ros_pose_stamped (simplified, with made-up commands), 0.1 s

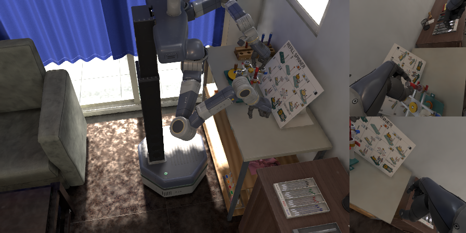R 343 -422 1042, 0 0 -100, 100 0 0, 33, tips 15 14 124, 15 79 125, 7 44 74, -10 40 66, -22 40 60. L 437 -146 1084, 0 0 -100, -76 66 0, 5, tips 14 -31 124, 17 -57 126, 7 -45 63, -10 -43 56, -22 -42 51. Base. Camera -170 -1250 2069, 10 65 -75, 99 -17 -2
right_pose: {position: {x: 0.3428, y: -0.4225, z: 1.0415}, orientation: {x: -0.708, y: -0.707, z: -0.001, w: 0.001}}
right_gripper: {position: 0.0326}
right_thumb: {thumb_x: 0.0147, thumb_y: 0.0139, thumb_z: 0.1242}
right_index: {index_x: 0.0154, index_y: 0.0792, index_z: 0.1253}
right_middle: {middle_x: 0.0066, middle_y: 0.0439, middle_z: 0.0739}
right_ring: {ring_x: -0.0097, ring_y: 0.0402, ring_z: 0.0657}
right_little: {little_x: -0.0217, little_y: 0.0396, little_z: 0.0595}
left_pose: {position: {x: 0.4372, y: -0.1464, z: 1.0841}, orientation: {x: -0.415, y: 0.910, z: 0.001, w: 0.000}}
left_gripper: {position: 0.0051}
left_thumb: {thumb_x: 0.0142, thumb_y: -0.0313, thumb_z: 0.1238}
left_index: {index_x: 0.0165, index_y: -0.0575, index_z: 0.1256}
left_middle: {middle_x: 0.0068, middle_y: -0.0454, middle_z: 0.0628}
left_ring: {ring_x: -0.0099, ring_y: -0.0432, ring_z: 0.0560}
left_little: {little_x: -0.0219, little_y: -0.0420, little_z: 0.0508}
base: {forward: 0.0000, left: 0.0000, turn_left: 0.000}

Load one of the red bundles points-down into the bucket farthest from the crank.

right_pose: {position: {x: 0.3429, y: -0.4224, z: 1.0418}, orientation: {x: -0.708, y: -0.707, z: -0.001, w: 0.001}}
right_thumb: {thumb_x: 0.0148, thumb_y: 0.0139, thumb_z: 0.1242}
right_index: {index_x: 0.0154, index_y: 0.0787, index_z: 0.1253}
right_middle: {middle_x: 0.0066, middle_y: 0.0437, middle_z: 0.0736}
right_ring: {ring_x: -0.0098, ring_y: 0.0404, ring_z: 0.0651}
right_little: {little_x: -0.0216, little_y: 0.0396, little_z: 0.0596}
left_pose: {position: {x: 0.4375, y: -0.1466, z: 1.0559}, orientation: {x: -0.415, y: 0.910, z: 0.000, w: 0.000}}
left_gripper: {position: 0.0000}
left_thumb: {thumb_x: 0.0162, thumb_y: -0.0417, thumb_z: 0.1214}
left_index: {index_x: 0.0179, index_y: -0.0472, index_z: 0.1222}
left_middle: {middle_x: 0.0068, middle_y: -0.0446, middle_z: 0.0634}
left_ring: {ring_x: -0.0102, ring_y: -0.0427, ring_z: 0.0558}
left_little: {little_x: -0.0215, little_y: -0.0420, little_z: 0.0507}
base: {forward: -0.0002, left: -0.0001, turn_left: 0.000}
